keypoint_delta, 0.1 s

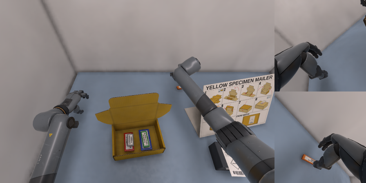R 288 579 610, 26 96 8, 1 -8 100, 52, tips 17 13 124, 27 81 125, 6 81 124, -16 81 121. L -288 580 400, 8 90 42, -15 43 -89, 60, tips 17 -8 124, 27 -85 125, 6 -85 125, -16 -85 121. Base. Head 0 50. Camera 1494, 0 77 64, 100 0 0

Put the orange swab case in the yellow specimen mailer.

R506513516501498503512497493t500500500i500500500m500500500r500500500 L500500500500502496501498504t500500500i500500500m500500500r500500500 B500500500
